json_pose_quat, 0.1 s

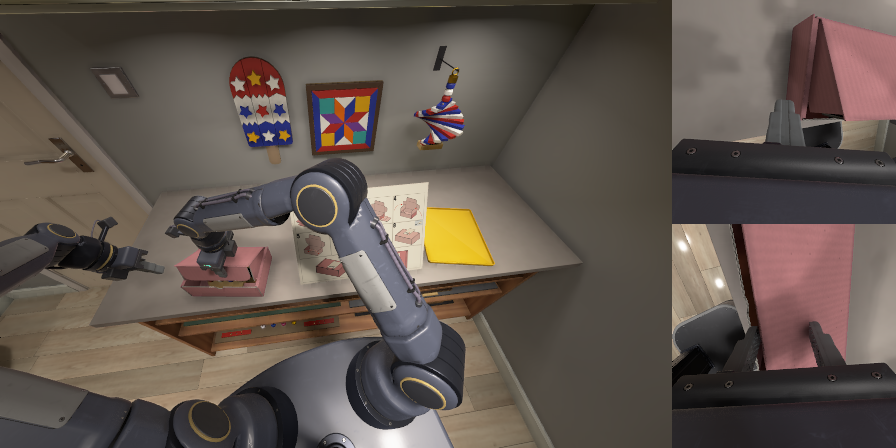R 456 177 131, 11 11 -99, 94 -32 7, 55. L 499 364 126, 15 -36 -92, -30 -90 31, 0. Base. Head -18 50. Camera 46 -22 701, 61 -20 -77, -31 -95 0
{"right": {"position": [0.456, 0.177, 0.131], "rotation": [0.011, -0.809, -0.582, -0.078], "gripper": 0.055}, "left": {"position": [0.499, 0.364, 0.126], "rotation": [0.173, 0.971, -0.135, 0.100], "gripper": 0.000}, "base": [0.000, 0.000, 0.000], "head": [-0.315, 0.872]}

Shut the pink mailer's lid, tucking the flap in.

{"right": {"position": [0.454, 0.178, 0.122], "rotation": [-0.038, -0.808, -0.577, -0.113], "gripper": 0.054}, "head": [-0.314, 0.872]}
